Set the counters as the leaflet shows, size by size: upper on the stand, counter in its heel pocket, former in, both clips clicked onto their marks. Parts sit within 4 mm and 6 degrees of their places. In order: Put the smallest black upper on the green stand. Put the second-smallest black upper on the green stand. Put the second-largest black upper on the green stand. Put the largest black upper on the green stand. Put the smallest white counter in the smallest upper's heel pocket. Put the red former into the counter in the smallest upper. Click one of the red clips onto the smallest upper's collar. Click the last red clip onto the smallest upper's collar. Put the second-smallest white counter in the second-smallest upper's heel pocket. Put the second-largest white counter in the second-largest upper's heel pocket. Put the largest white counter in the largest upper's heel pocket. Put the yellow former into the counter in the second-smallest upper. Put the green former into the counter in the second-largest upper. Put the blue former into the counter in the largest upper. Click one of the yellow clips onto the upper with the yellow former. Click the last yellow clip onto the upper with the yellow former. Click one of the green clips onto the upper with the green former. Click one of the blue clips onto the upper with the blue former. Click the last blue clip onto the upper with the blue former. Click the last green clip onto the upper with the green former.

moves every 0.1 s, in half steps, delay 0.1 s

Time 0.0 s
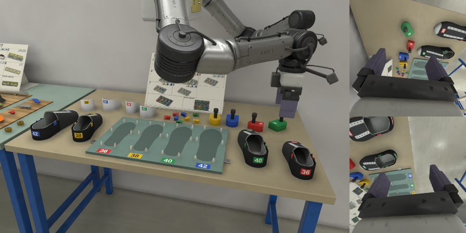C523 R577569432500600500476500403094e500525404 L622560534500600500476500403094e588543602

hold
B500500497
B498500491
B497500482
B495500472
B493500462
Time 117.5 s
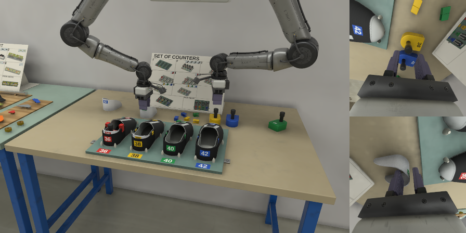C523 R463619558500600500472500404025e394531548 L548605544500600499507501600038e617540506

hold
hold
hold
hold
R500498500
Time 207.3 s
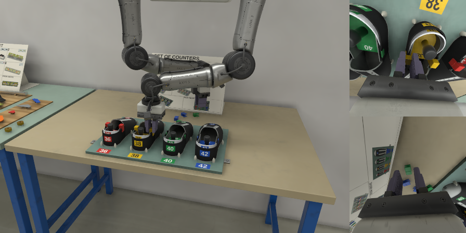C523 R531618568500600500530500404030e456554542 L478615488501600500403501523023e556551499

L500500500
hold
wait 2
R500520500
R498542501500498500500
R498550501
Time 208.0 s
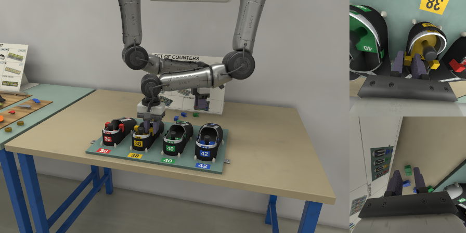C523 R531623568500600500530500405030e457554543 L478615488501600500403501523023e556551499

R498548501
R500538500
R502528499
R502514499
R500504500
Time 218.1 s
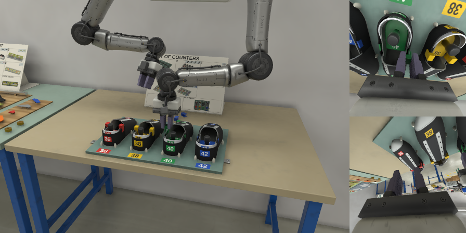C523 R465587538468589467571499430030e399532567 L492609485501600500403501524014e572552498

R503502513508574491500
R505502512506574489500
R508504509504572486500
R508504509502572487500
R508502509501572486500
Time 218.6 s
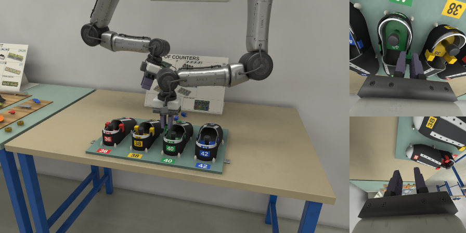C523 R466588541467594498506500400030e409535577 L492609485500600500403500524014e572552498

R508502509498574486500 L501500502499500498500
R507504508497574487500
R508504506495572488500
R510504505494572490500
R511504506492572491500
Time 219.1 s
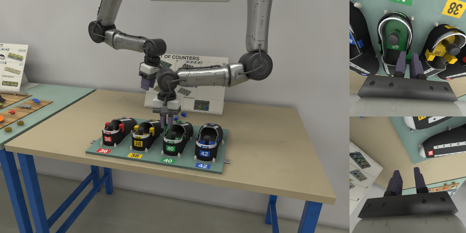C523 R469589543482598513442500418030e414532588 L492609485501600500403501524014e572552499

R511504506491574489500
R511504504489574491500
R511504504488572495500e526478546
R511504504486572496500e525478544
R512506505487572498500e525478542
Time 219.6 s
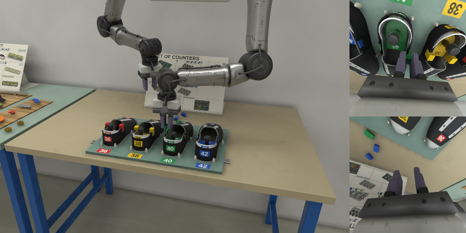C523 R472590544497600510404500472030e421526601 L492609485501600500403501524014e572552499

R511506506487572498500e536476545
R514506507487566500500e548476546
R515506508490556501500
R510504505493534501500
hold
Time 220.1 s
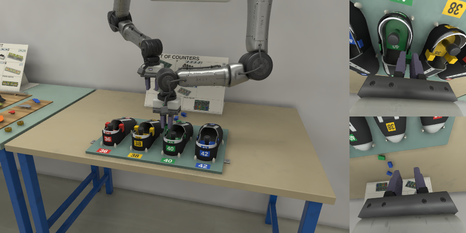C523 R475591546501600501403501523030e430522610 L492609485501600500403501524014e572552499

L499500498
R500500500500500500500
hold
R500500500 L499504498501500502500
L499510498
L499516498501500502500
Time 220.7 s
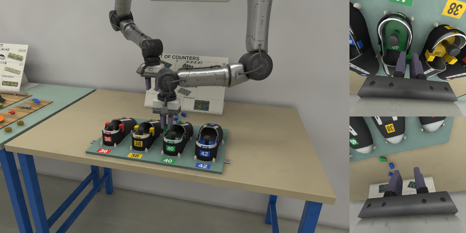C523 R475591546501600500403501525030e431521611 L492609485501600500403501524014e572552498

L500520500
L500522500e498498494
L500524500
L500524500
L500526500
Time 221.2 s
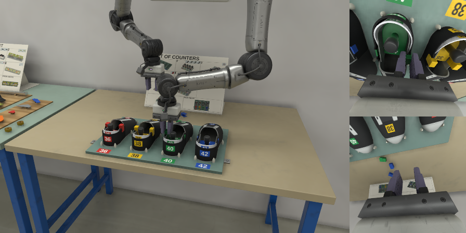C523 R475591546501600500403501525030e431521611 L492614485500600500403500524014e571552498

L500526500
L502526499
hold
hold
hold
L503514500
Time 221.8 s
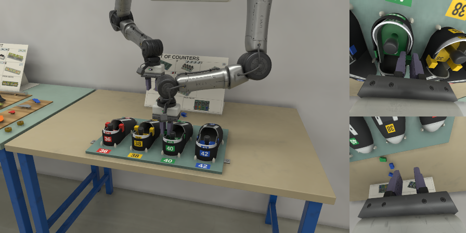C523 R475591546501600500403501525030e431521611 L492615485500600501403500524014e570552498

L503506500
L503500500
L500496500
L500494500
L500492500
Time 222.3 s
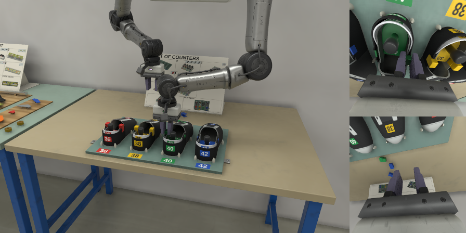C523 R475591546501600500403501525030e431521611 L492614485500600500403500524014e571552498

hold
hold
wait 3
L500500500
L500506500
L500510500
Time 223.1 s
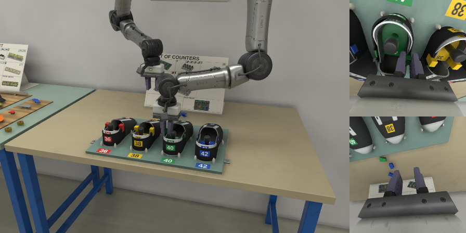C523 R475591546501600500403501525030e431521611 L492614485500600500403500524014e571552498

L500508500
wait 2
L500506500502502499510
L500506500502502499509
L500506500500500500500
hold
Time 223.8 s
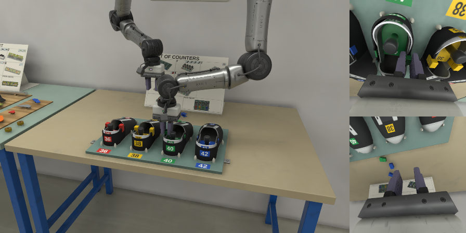C523 R475591546501600500403501525030e431521611 L492615485500600500403500525019e571552498

hold
hold
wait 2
L501478502
L502458506500502500507
L508450525500512500500
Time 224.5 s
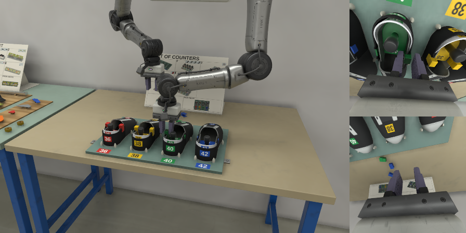C523 R475591546501600500403501525030e431521611 L492611485500600500403500525023e572552498

L513454549500524500500
L521464577500540500500e530500504
L527478593502552499500e530498501
L529490591500564500500
L526496586500570500500
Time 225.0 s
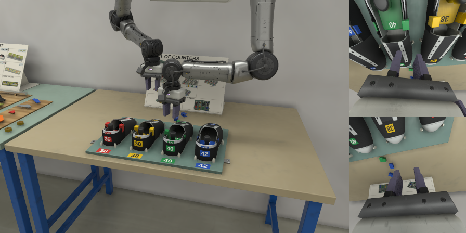C523 R475591546501600500403501525030e431521611 L497603502500600500416500554030e578552499

L521498577500572500500
L519500568500572500500
L517502562500572500500
L517504559500572500500e488496474
L517504559502572499500
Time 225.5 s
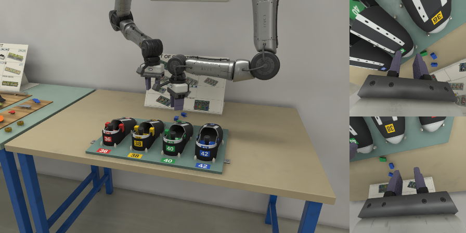C523 R475591546501600500403501525030e431521611 L502603522500600500473500596030e579551495

L517504557502572499500
L517504559500572500500
L518506561500570500500
L519508565500570500500e468500491
L520512572500572500500e462500496
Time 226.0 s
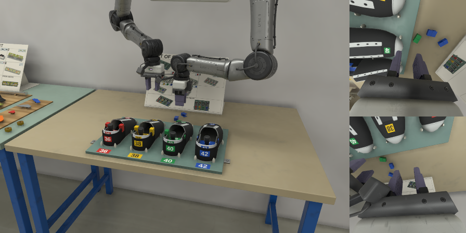C523 R475591546501600500403501525030e431521611 L506604536500600499532501595030e575550492

L522516581500570500500e461504510
L526522591502564499500e461506525
L526534591502554499500
L522544581500542500500e483510551
L515548551500526500500e505510551
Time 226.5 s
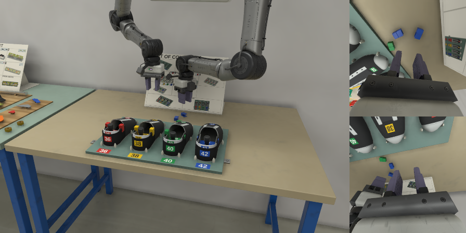C523 R475591546501600500403501525030e431521611 L512611558500600499578501562030e565551496

L508546525502514499500
L503530503
hold
L500500500
hold
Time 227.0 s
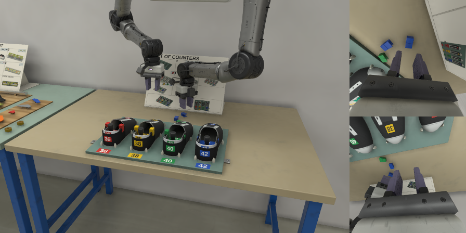C523 R475591546501600500403501525030e431521611 L514619563500600500584500555030e565553503

hold
L500520500501498502500
L500540503
L500550503500498500500
L498546501
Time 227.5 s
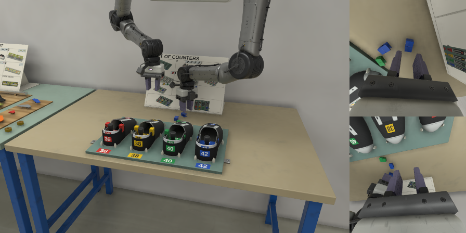C523 R475591546501600500403501525030e431521611 L514625564500600500583500556030e565553505

L500538500
L503528500
L501514502
L500504500
hold
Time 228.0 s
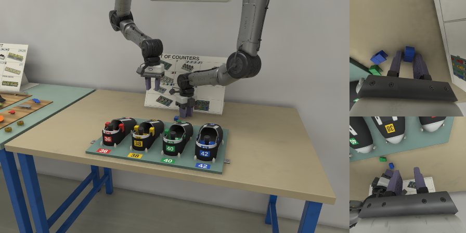C523 R475591546501600500403501525030e431521611 L514632564500600500583500556030e564553507

L500500500500498500470
L500500500
L500500500500500500500
hold
hold
hold
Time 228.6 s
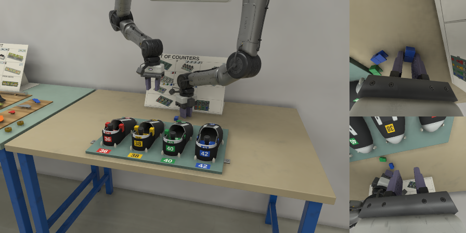C523 R475591546501600500403501525030e431521611 L514632564500600500583500556018e564553508

L500498500
L500490500
L500480500
L500470500
L502464499
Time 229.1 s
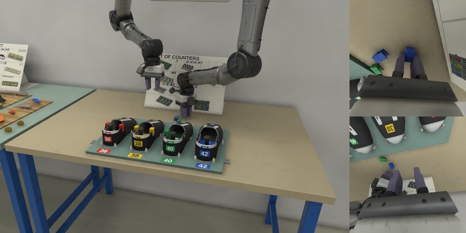C523 R475591546501600500403501525030e431521611 L514629564500600500583500556017e565553506

L502462499
L500466500e500498487
L498480501
hold
hold
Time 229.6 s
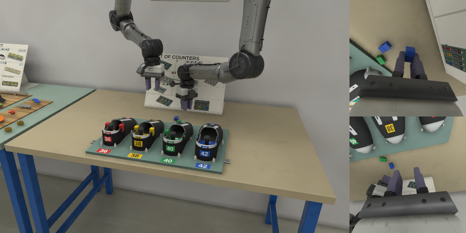C523 R474591546501600500403501525030e431521611 L514621564500600500583500556017e566553504

hold
hold
R506488474499500493497 L498488473503496503500
R513472444497500484500 L494474444508490506500
R521460414491500468500 L492466414515484511500
R525458407486500454500 L490462408520478517500
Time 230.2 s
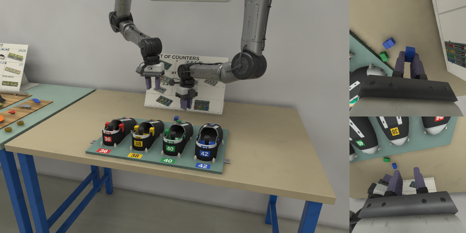C523 R476588539509600498404509525027e430525607 L513617556497600504580500560017e571551495

R528456407484500442500 L487460408525468523500
R533456406482500436500 L484458408530460529500e585464427
R537460402482500436500 L483456407533454538500e597460438
R540468405484500445500 L483456407531452542500
R546490421489500459500 L484456405527454543500
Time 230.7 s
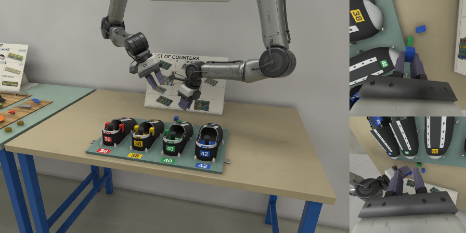C523 R484578516553584487419554521027e422532595 L510608534471593521559500581017e589544480

R551514443495502475500 L485454402521458540500
R549530465498502489500 L486454401514466535500
R542534482 L487456405509474529500
R523524493 L489464420506482519500
L492474438503490510500
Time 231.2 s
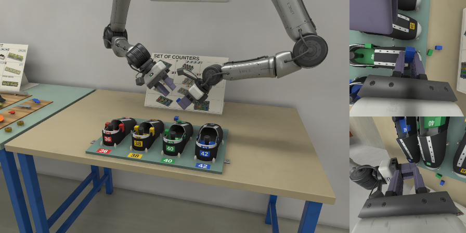C523 R496581503569570483432571518027e429541584 L507596509436574519529500596017e609534475

L495486467502496506500
R498500501 L498494489500498503500
hold
hold
hold
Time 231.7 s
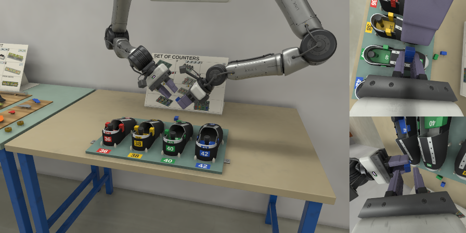C523 R497582503569570483432571519027e430541584 L506592501431570517524500597017e611531472

R510512494497498500500
R521524490
R526528491
R522522495499500498500
R511514498
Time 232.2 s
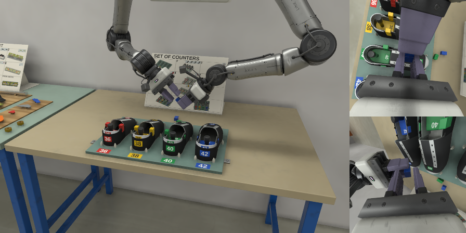C523 R501586501569570482432571517027e432543582 L506592501431571517524500597017e611531472

L498500501
hold
R500498500500500500473
hold
hold
hold
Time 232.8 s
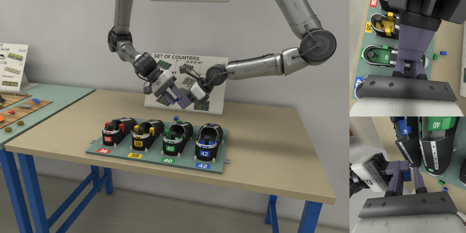C523 R502587501569570482432572517027e434543581 L506592501431571517524500597017e611531472

hold
hold
hold
hold
hold
hold
L500500500500500500513
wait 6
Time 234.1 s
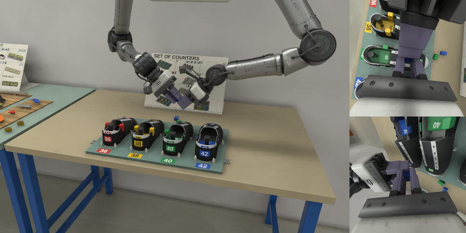C523 R502587501570570482432572517014e434543582 L505592501431571517524500597017e611531472

hold
hold
hold
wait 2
L513486497
R497498500 L528472492
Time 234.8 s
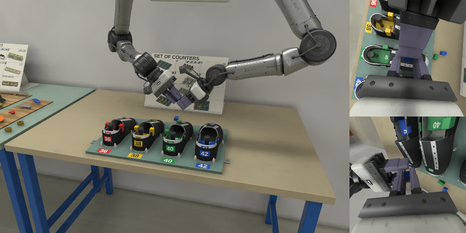C523 R502587501569570482432572517014e434543582 L506592501431571517524500597030e611531472

R487486500501500502500 L536466490
R477474501501500504500 L539466493500500497500
R491480487502500509500 L552472508498500489500
R520500465504500517500 L573480524495500478500e545470509
R550524444509500535500 L589496542490500461500
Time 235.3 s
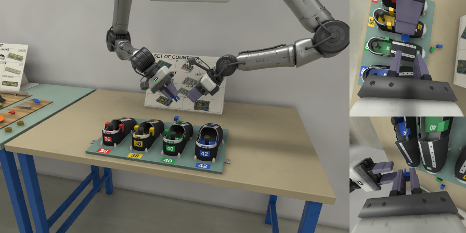C523 R501584498564575483428567518014e435545579 L519583502437576516524500597030e623523472

R561538437514500554500 L590510552487500448500
R560546435518500567500 L583522560485500439500
R556550439519502571500 L580526563484502435500
R554556443515502564500 L580526563483502441500
R551562448512500551500 L576524564487500451500
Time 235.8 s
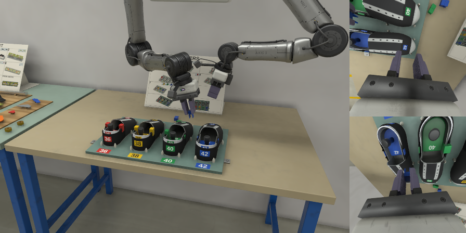C523 R517597482516599495404516524014e464553552 L542588517483598504525500597030e622529481

R537564466509500532500 L564522559491500465500e493522538
R517556483503500516500 L546518545496500480500e498510525
R503534497501500504500 L522510523
R498514501 L506504510500500497500
hold
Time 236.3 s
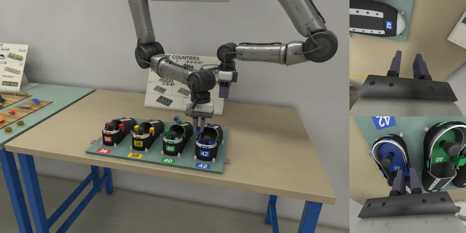C523 R522608477500600499403500525014e472552542 L552591527500600501524499597030e622531487

hold
hold
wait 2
R500506500498498501500
R500512500497498503500
R500518500
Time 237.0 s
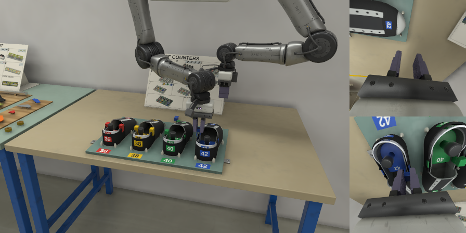C523 R522609477500600499403500524014e472552542 L552591527500600501524499597030e622531487

R500522500
R500524500
R500524500
R500524500
R500524500
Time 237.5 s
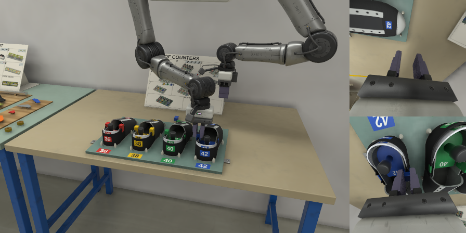C523 R522614477499600498403500524014e472552541 L552591527500600501524499597030e622531487

R499524498 L502500499
hold
hold
R498514501
R498504501
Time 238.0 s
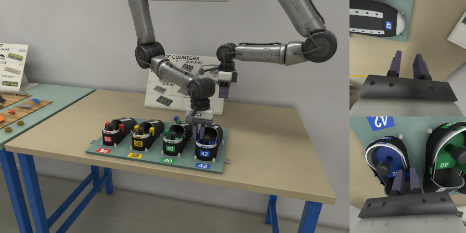C523 R522615477499600498403500524014e472552541 L551592527500600501524499597030e622531487

R500498500
R500494500
R500492500
hold
R500496500
